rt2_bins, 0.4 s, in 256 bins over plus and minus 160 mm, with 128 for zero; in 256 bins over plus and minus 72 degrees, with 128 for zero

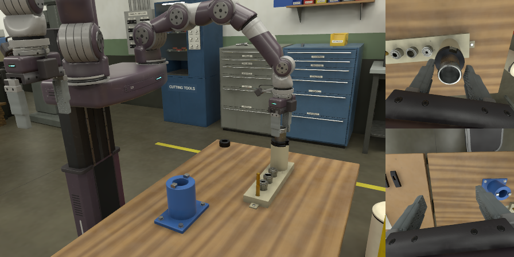R 166 -443 375, 0 1 -100, 0 100 1, 94. L 573 163 169, 0 0 -100, 42 91 0, 56. Base. Camera 693 -882 538, -38 87 -32, 92 39 -5

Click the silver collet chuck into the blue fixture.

0 128 128 128 128 128 128 0 128 128 112 128 128 128 103 128 128 128
